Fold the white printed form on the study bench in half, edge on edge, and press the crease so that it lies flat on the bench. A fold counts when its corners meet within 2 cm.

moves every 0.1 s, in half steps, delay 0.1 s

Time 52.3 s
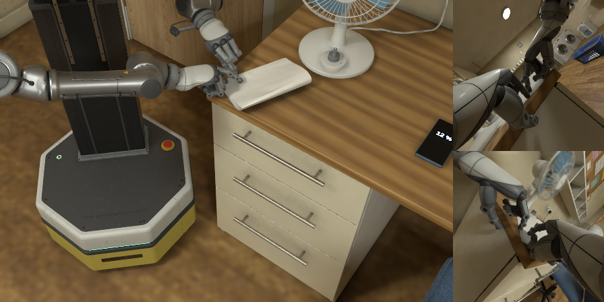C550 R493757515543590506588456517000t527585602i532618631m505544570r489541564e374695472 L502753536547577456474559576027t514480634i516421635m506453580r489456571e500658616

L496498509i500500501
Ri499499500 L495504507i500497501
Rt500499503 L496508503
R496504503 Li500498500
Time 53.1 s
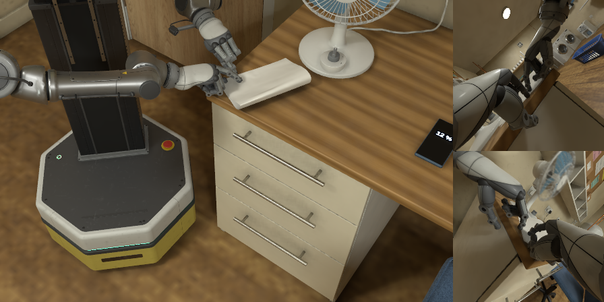C550 R493757516543590506588456517000t527585603i531619631m505544570r489541564e373697474 L502753537547577456474559576028t514480634i516418636m506453580r489456571e499658616

Rt500498501
Ri500498500
hold
L500496498t500497500
R498504500i501499501 L500472498t501494500
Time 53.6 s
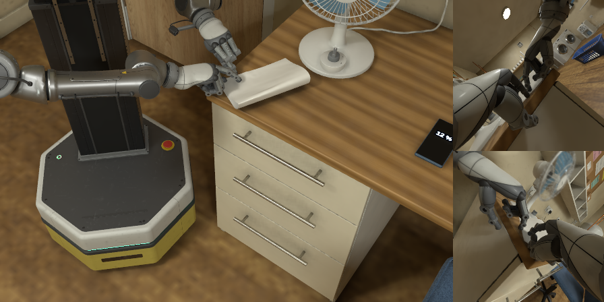C550 R493757516543590506588456517000t527585602i531618631m505544570r489541564e373697474 L502754537547577456474560576028t514480634i516418636m506453580r489456571e499658616

R498506500 L502444500e526456509
L518432500t501495500e556444495
L537436490500500502500t501496500e580446473
L549450461503498505500t501496500e592458452
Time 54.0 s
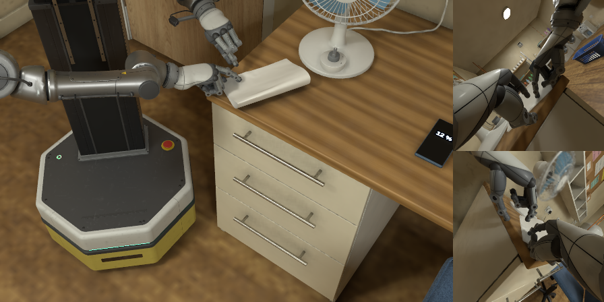C550 R493757516544590506588456517000t527586601i531619631m505544570r489541564e373697474 L502746537546577457474559576022t514474634i517419636m506453580r489456571e505650616

Rt499497503i500498501 L553462432506496509500t501496500e579472449
L547464419513494516500t501496500
L534460416517492523500t501496500
L519470414520490527500t501497500
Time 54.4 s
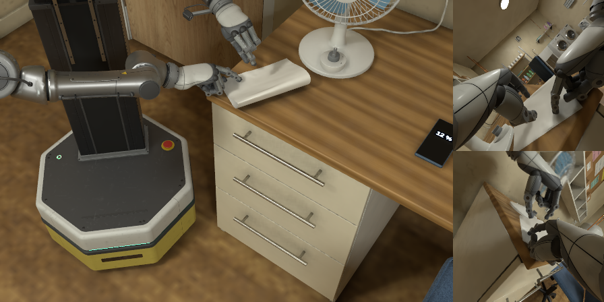C550 R493757516544590507588456517000t527585601i531619631m505544570r489541564e373697474 L514735525541583463467552579017t515469634i517419636m506453580r489456571e523641607

L507486417520490527500t501497500e537506460
Rt499497504 L499506427515492523500t501497500e526530456
Ri500497501 L494526440511494516500t501497500e515546462
L496540462506496509500t501497500
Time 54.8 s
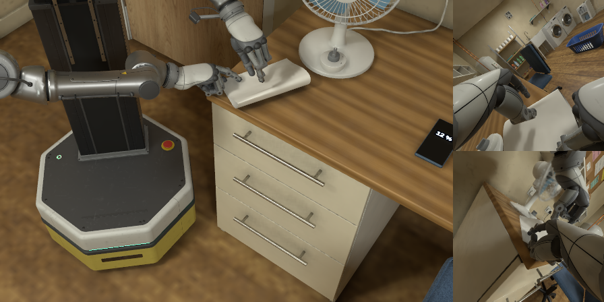C550 R493757516544590507588456517000t527585601i531619631m505544570r489541564e373697474 L517733508525594478453532582013t516465634i517419636m506453580r489456571e530642598

Ri499497501 L500548482t501497500
L502546489t501497500
L503538487t501497500e483538497
L507528484e487528497
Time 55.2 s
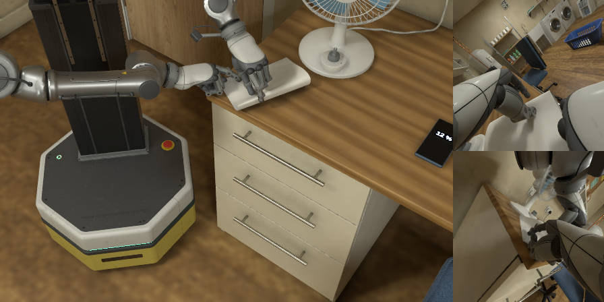C550 R493757516544590507588456517000t527585602i531619631m505544570r489541564e373697474 L516742502522596481450527582010t516462634i517419636m506453580r489456571e529653595

L507516484t501497500
L507508484
L507502484t501497500
L506502489t501497500
